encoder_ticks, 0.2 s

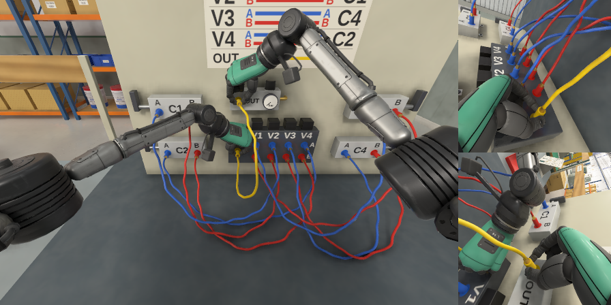R joints 91 12 -45 54 75 -77 -67, 675 -29 324, 53 1 -85, -1 100 0, 1, tips 16 36 124, 17 60 125, 7 46 62, -10 43 56, -22 42 51. L joints 87 16 -78 60 88 -47 -59, 674 -29 148, 53 2 -85, -4 100 0, 2, tips 17 -34 125, 16 -58 125, 6 -46 62, -10 -43 56, -22 -42 50. Torso joints 273. Base. Head 0 28. Camera 130 0 498, 84 0 -54, 0 -100 0
3080,2184,1538,2663,2903,1167,1280,1,16,36,124,17,60,125,7,46,62,-10,43,56,-22,42,51,3033,2230,1158,2735,3044,1508,1378,2,17,-34,125,16,-58,125,6,-46,62,-10,-43,56,-22,-42,50,273,0,0,2048,2049,2362

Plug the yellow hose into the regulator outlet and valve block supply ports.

3086,2175,1537,2638,2901,1173,1268,0,20,65,111,21,31,111,7,46,62,-11,44,56,-21,41,51,3031,2219,1163,2706,3052,1506,1356,0,21,-65,111,21,-31,111,6,-46,62,-10,-44,55,-22,-42,50,273,0,0,2048,2049,2362
